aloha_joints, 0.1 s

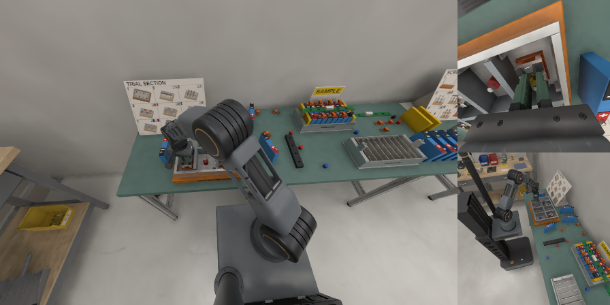R joints -43 39 94 0 48 -128, 421 335 93, -2 -1 -100, 17 99 -1, 12. Torso joints 522. Base. Head -5 56. Camera 11 161 718, 56 -5 -83, -9 -100 0
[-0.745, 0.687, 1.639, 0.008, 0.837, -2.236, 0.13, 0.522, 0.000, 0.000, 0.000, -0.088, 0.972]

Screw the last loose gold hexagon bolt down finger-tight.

[-0.746, 0.686, 1.640, 0.002, 0.835, -1.838, 0.00, 0.522, 0.000, 0.000, 0.000, -0.089, 0.970]
